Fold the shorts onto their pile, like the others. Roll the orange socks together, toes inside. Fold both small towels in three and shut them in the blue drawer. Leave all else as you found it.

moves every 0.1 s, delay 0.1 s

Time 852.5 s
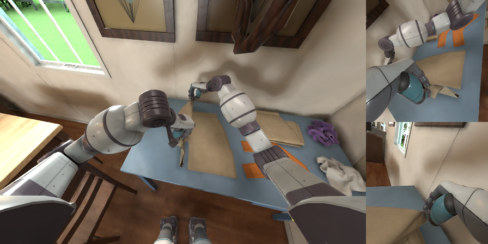C552 R519642420474597506448481583000t523552651i530571654m506567653e595626298 L498618323481598500421484440000t522448651i529428654m506428653e388615298 E500552

L503498499
hold
R500500500
hold
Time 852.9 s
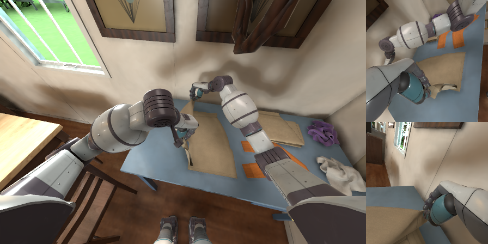C552 R520642420473596506448481583000t523552651i530571654m506567653e597627298 L500617323481598500422484440000t522448651i529428654m506428653e391615300 E500552

hold
hold
L500501500
hold
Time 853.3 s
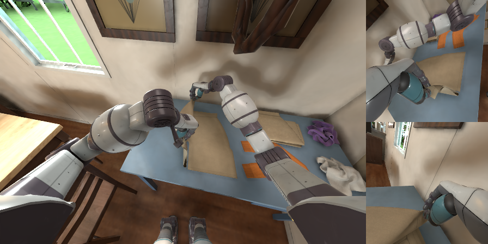C552 R520642420473596506448481583000t523552651i530571654m506567653e597626298 L500617323481598500421484440000t522448651i529428654m506428653e391615300 E500552

hold
hold
hold
hold
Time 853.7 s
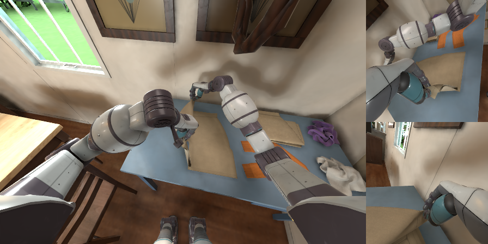C552 R520642420473596506448481583000t523552651i530571654m506567653e597626298 L500617323481598500421484440000t522448651i529428654m506428653e391615300 E500552

hold
hold
hold
hold
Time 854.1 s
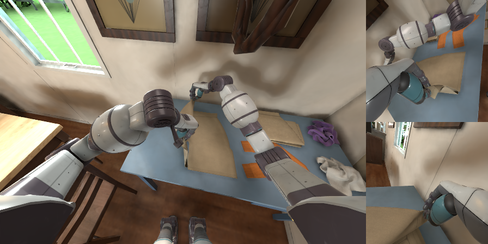C552 R520642420473596506448481583000t523552651i530571654m506567653e597626298 L500617323481598500421484440000t522448651i529428654m506428653e391615300 E500552

hold
hold
hold
hold
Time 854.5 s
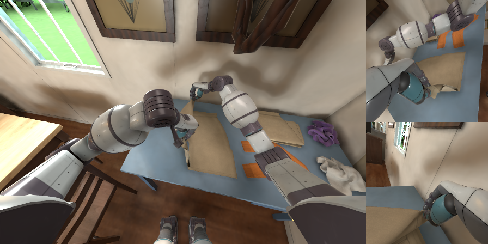C552 R520642420473596506448481583000t523552651i530571654m506567653e597626298 L500617323481598500421484440000t522448651i529428654m506428653e391615300 E500552

hold
hold
R503501499 L505501498500499501500e504497507
R506501499500500501500 L511502497e508493513
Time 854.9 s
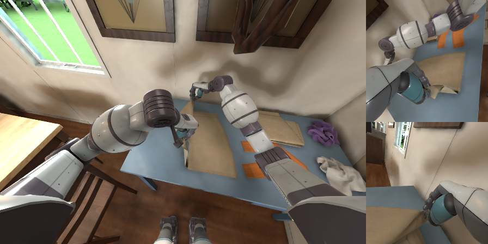C552 R520642420473596506448481583000t523552651i530571654m506567653e597626298 L500617323481598500421484440000t522448651i529428654m506428653e391615300 E500552

R510502498501500502500 L518504496500499502500e512491518
R513503498501500503500 L522506496500500502500e519496517
R515505496501500503500 L526508494500500502500e526502516
R517507496500500504500 L528510493501499502500e527500518
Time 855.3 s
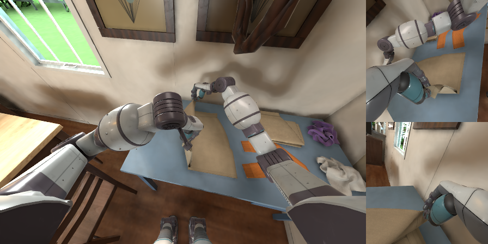C552 R523642419472596506449479583000t523552651i530571654m506567653e599627295 L505619322479598500423483439000t522448651i529428654m506428653e396613306 E500552

R517506496500500504500 L529511493501499502500e525493521
R516505497501500504500 L528511495501499502500e526494517
R515508496501500503500 L527514494500499502500
R515510496501500503500 L526515494500499502500
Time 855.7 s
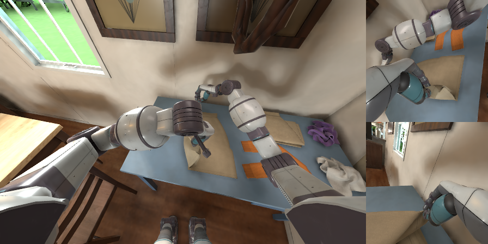C552 R529644418467594507450476583000t523552651i530571654m506567653e603628291 L516623319475597500424481438000t522448651i529428654m506428653e407612313 E500552

R515508497500500503500 L525516494
R514510497500500503500 L524517495500500502500
R513510497501500503500m500495498 L524519495
R513512496501500503500 L523520495500499502500
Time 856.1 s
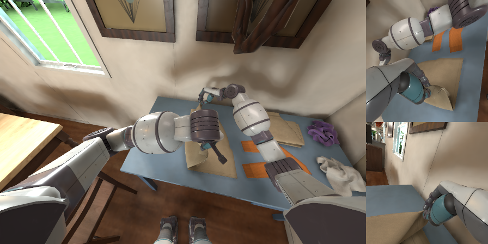C552 R536648416463592508451473583000t523552651i530571654m506567653e605630287 L527630317472596500425478437000t522448651i529428654m506428653e418615315 E500552

R514512497500500503500 L523521495
R514512497500500503500 L523521495501499501500
R513511497501500502500 L522521495501500502500
R512513496501500502500 L522521495
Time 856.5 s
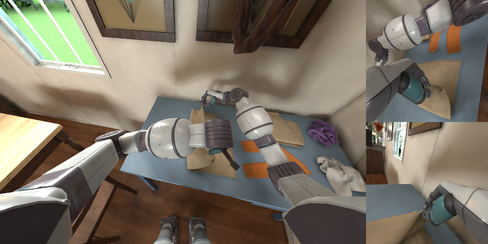C552 R541653415459591508452470583000t523552651i530571654m506567653e607631283 L536638315470595499427476436000t522448651i529428654m506428653e427619314 E500552

R512513497500500503500 L522521495500500501500
R513512498500500503500 L522522495500499501500e519506498
R512512498501500502500 L521522496
R512513497501500502500 L521522496501499501500
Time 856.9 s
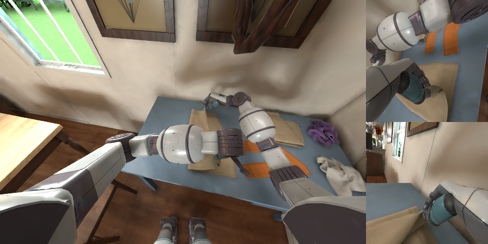C552 R546658414456589509453468582000t523552651i530571654m506567653e608632280 L545647313467594499428474436000t522448651i529428654m506428653e436622313 E500552

R512514496500500503500 L520522495500500502500
R512512497 L520522495
R512512497501500502500 L520523496500500501500
R511514497501500502500 L520523496501499501500
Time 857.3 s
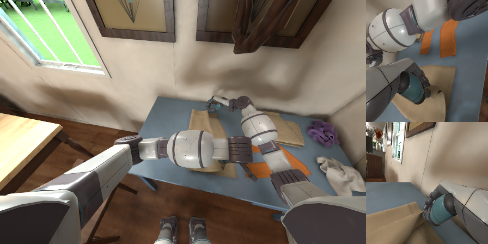C552 R550663413453588510454466582000t523552651i530571654m506567653e609633277 L553656312464593499429472436000t522448651i529428654m506428653e444625311 E500552

R511514497500501503500 L520523496501499501500
R511513498500501503500 L520523496
R511512498501500502500 L518522496500500501500
R509511498 L516520496500500501500e515503496
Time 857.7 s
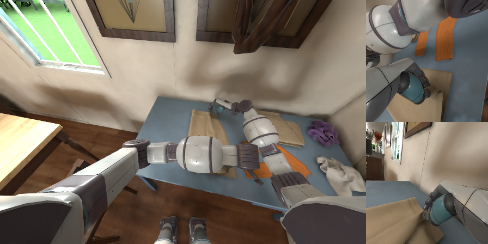C552 R555668412450586511456464582000t523552651i530571654m506567653e609635274 L561665310463593499430471435000t522448651i529428654m506428653e451627308 E500552

R507509498500500501500 L513515497e512501498
R505507498500500501500 L509511498
L504506499500500500500
hold
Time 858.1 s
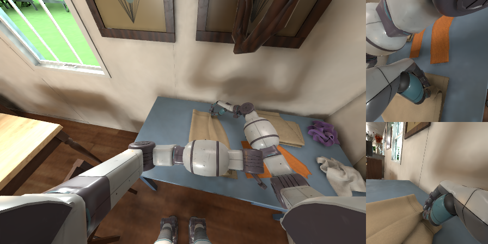C552 R558672411448585511456463582000t523552651i530571654m506567653e608636273 L567672309461592499431470434000t522448651i529428654m506429653e456628307 E500552

hold
hold
hold
hold
Rt501513495i500490496m500500499 Lt502487494i501511495m500503498
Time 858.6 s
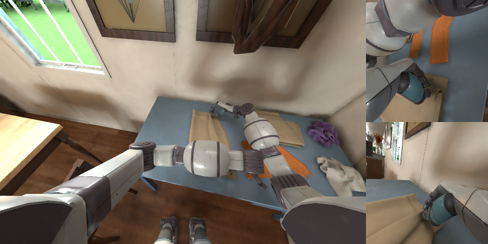C552 R558672411448585511456462582000t523552651i530571654m506567653e608636273 L567672309461592499431470435000t522448651i529428654m506429653e456629307 E500552

Rt499493500i500505499m500512501 Lt500506500i501496499m500492500
Rt499476502i500517501m500522502 Lt499523502i501484501m500485501
Rt499472502i500520501 Lt499527503i500481501m500484501
Rm500514501 Lt499522502i500484501m500487501
Rt499491501i500506500m500505500 Lt500510500i500494500
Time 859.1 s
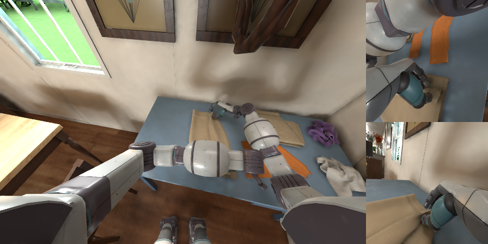C552 R558672411448585511456462582021t522540652i530581654m506582654e608636273 L567672309461592499431470435021t522460652i530419654m506418654e456629307 E500552

Lt500502500
hold
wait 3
R501499501 L500499499
hold
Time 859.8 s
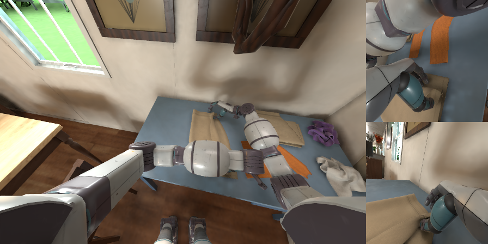C552 R558672411448585511456462582046t521525654i530591654m506591654e608636273 L567672309461592499431470435045t521475653i530409655m506409654e456629307 E500552

L501499499
R500499499 L501499500
L501498500
R500498500
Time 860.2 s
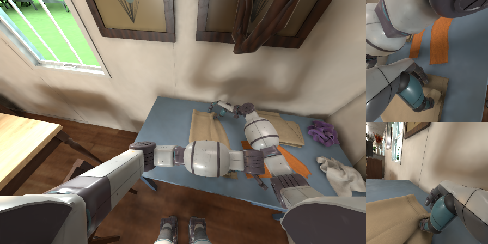C552 R558672411448585511456463582046t521525654i530591654m506591654e608635273 L567672309461592499431470435045t521475653i530409655m506409654e457629306 E500552

L500499499
L500499499
R500499500
hold
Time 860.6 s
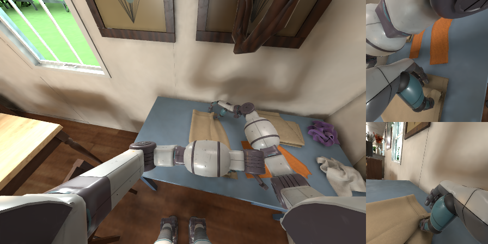C552 R558671411448585511456463582046t521525654i530591654m506591654e609635273 L567671308461592499431470435045t521475653i530409655m506409654e457628307 E500552

L500499500
hold
hold
hold
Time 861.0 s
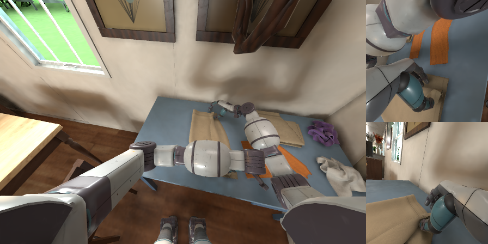C552 R558671411448585511456462582046t521525654i530591654m506591654e609635273 L567671308461592499431470435045t521475653i530409655m506409654e457628307 E500552

R505500499 L505500498
R511499498 L509500496
R518498496 L514498493
R521497495 L516497492
R520495495499501498500 L516494492501500497500
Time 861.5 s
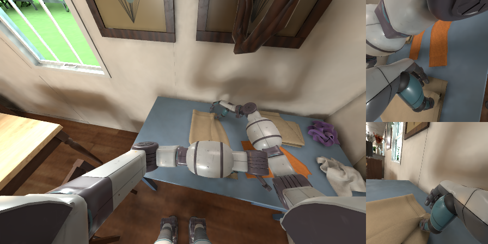C552 R562671410448585511456462582046t521525654i530591654m506591654e610635272 L570671307461592499431470434045t521475653i530409655m506409654e460629306 E500552

R518493495497502496500 L513493493502501494500
R515490495496503493500 L509490495502501492500
R513487495496504493500 L508488495502501491500
R511484495497504493500 L506486497502501491500
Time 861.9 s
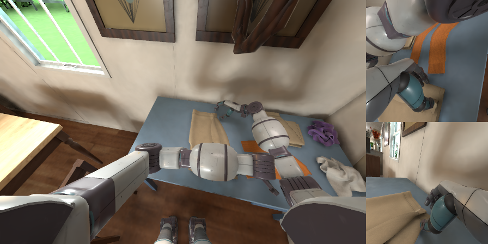C552 R569668408453588510456467584046t521525654i530591654m506591654e616632270 L576668304467594501428476435045t521475653i530409655m506409654e463629305 E500552

R509485495497503494500 L504486497502501492500
R506487496498502495500 L502488499501501494500e493498503
R503490498498502496500 L501491499501501496500
R501494499 L500495500
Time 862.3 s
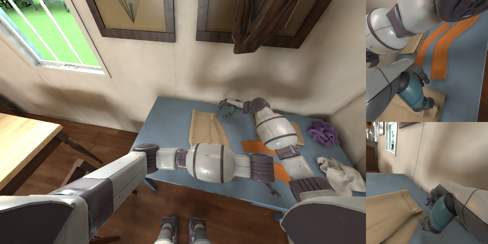C552 R574663406461592508458474587045t521525654i530591654m506591654e622629269 L579663303478597504425485435045t521475653i530409655m506409654e460630305 E500552

L500498499500500499500
hold
hold
hold
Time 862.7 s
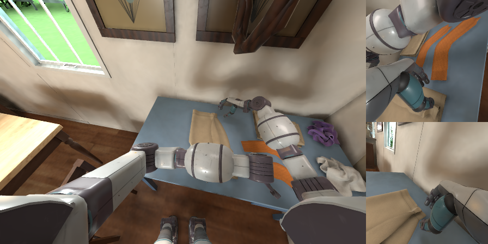C552 R574661406463593508458476588045t521525654i530591654m506591654e623628269 L579661303480598504425487435045t521475653i530409655m506409654e459629305 E500552

L492497503500500499500
L483494506
L471490511499500498500
L464488514499500497500
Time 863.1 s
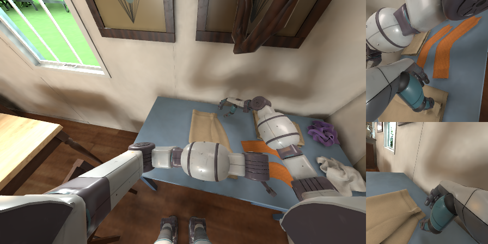C552 R574661406463593508458476588045t521525654i530591654m506591654e623628269 L574660305481598505425488435045t521475653i530409655m506409654e456629306 E500552

L457487519499500496500e450493507
L455487522499500496500e446490506
L454487525499500496500e444488504
L455490526498500496500
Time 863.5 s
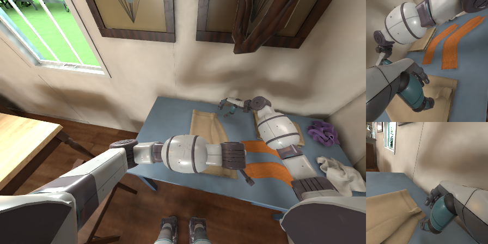C552 R574661406463593508458476588045t521525654i530591654m506591654e623628269 L558654312486599504424492436045t521475653i530409655m506409654e437627308 E500552

L456493527498500496500
L457495528498500497500
L458497529499499497500
L460500530499499497500e452483494
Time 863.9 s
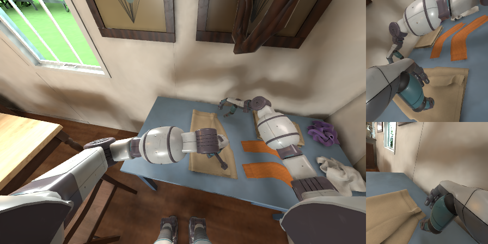C552 R574661406463593508458476588045t521525654i530591654m506591654e623628269 L541651323492600502423495436045t521475653i530409655m506409654e415622307 E500552

L462502532499499497500
L463502535500499498500
L463503537500498498500
L464505538500498498500
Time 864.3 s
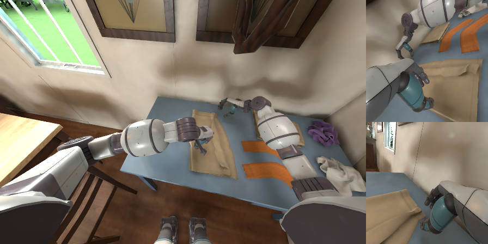C552 R574661406463593508458476588045t521525654i530591654m506591654e623628269 L525652336495600501424497435045t521475653i530409655m506409654e397616304 E500552

L465507539499498498500
L467508541499498498500
L470508539e479485496
L474509536500499498500e483487498
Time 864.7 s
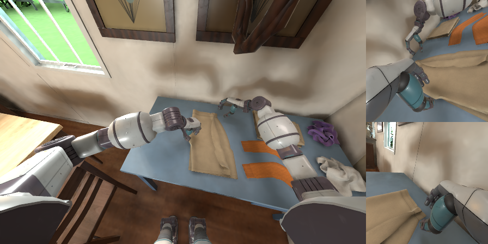C552 R574661406463593508458476588045t521525654i530591654m506591654e623628269 L512654352498600500426498433045t521475653i530409655m506409654e385610301 E500552

L481508529e489490498
L486507522500499499500e493495498
L493502512e497497499
Le498500499
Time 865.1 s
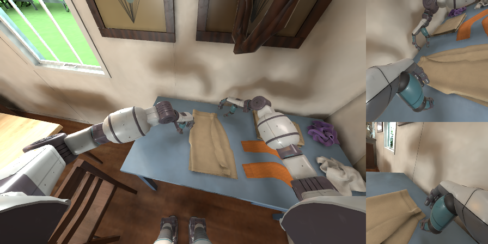C552 R574661406463593508458476588045t521525654i530591654m506591654e623628269 L505657363500600500427500432045t521475653i530409655m506409654e380606300 E500552

hold
L500500500
hold
R499500497500500499500t500498500i500502500m500502500 L501501500500499500500
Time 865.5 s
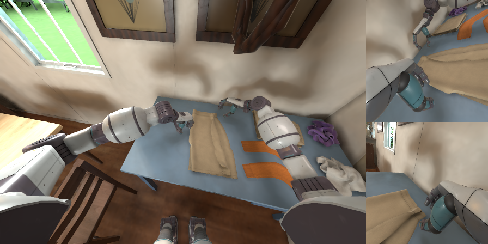C552 R574661406463593508458476588045t521525654i530591654m506591654e623628269 L504657363500600500427500432045t521475653i530409655m506409654e380605300 E500552

R497500493500501498500t500495500i500505500m500506500 L503501500500498500500
R494500486499503497500t500491500i500508500m500509500 L505501501500497500500
R492500480498504496500t500489500i500510500m500511500 L507500501501495500500
R489500474498505495500t501488500i500511500m500511500 L510501502501494500500
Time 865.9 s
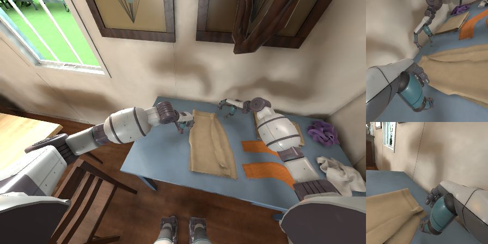C552 R573661402466594508460478589058t521519654i530597654m506598655e624628266 L505658363500600500429499430045t521475653i530409655m506409654e381606300 E500552

R488499471498505494500t501488500i500511500m500511500 L511502502500494500500
R487500469498505494500t500488500i500511500m500511500 L510503502500493500500
R487500470498506494500t500489500i500511500m500511500 L510504502500493500500
R486501470497506494500t500489500i500511500m500511500 L510504501501493500500
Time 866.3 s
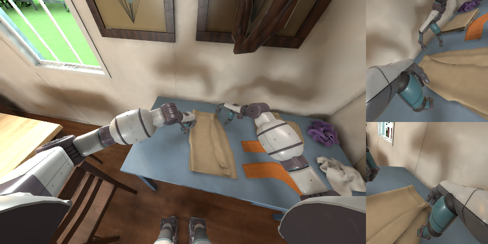C552 R568661391474596508465483592087t521504654i530611655m506612655e627629257 L509659364500600500436500423045t521475653i530409655m506409654e385610301 E500552

R487500470497506494500t500489500i500509501m500511500 L509504502501493500500
R487499471497505494500t500489499i500510500m500511500 L509504501501493500500
R487500471497506494500t500491498m500510500 L508506502500493500500
R487500471497506493500i500506498 L508506501500493500500
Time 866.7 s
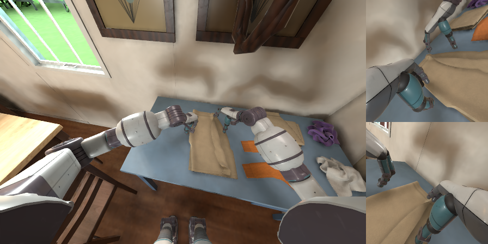C552 R563661379483598506472489595115t521490653i530625655m506626655e627631249 L513660365500600500444500417045t521475653i530409655m506409654e390614301 E500552

R488500471497506493500 L507506502501493500500
R488500471497505493500 L506506501501492500500
R488500471497505493500 L506506501500492500500
R488500472498505494500 L506506501500493501500e511506501
